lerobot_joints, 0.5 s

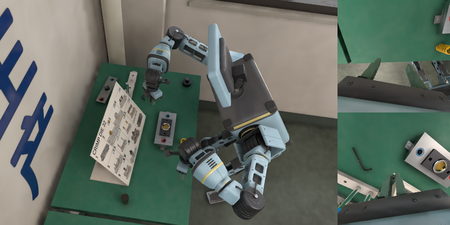R joints 142 37 -100 103 -75 89 -143, 504 -163 942, 0 0 -100, -46 89 0, 12. L joints 153 60 -103 121 -70 95 26, 422 278 975, 0 1 -100, -55 -83 -1, 70. Torso joints 326. Base. Camera 679 842 2260, -16 -57 -81, -98 18 6
{"right_j1.pos": 142.0, "right_j2.pos": 36.8, "right_j3.pos": -99.8, "right_j4.pos": 103.2, "right_j5.pos": -74.5, "right_j6.pos": 88.8, "right_j7.pos": -142.9, "right_grip.pos": 10, "left_j1.pos": 153.2, "left_j2.pos": 60.0, "left_j3.pos": -103.2, "left_j4.pos": 121.0, "left_j5.pos": -70.2, "left_j6.pos": 94.7, "left_j7.pos": 26.4, "left_grip.pos": 63, "t1.pos": 326.5, "forward.pos": 0.0, "left.pos": 0.0, "turn_left.pos": 0.0}

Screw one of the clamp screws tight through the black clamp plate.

{"right_j1.pos": 140.8, "right_j2.pos": 20.1, "right_j3.pos": -95.9, "right_j4.pos": 98.7, "right_j5.pos": -72.8, "right_j6.pos": 88.1, "right_j7.pos": -149.2, "right_grip.pos": 0, "left_j1.pos": 153.2, "left_j2.pos": 60.1, "left_j3.pos": -103.2, "left_j4.pos": 121.0, "left_j5.pos": -70.2, "left_j6.pos": 94.7, "left_j7.pos": 26.4, "left_grip.pos": 63, "t1.pos": 326.9, "forward.pos": 0.0, "left.pos": 0.1, "turn_left.pos": 0.0}
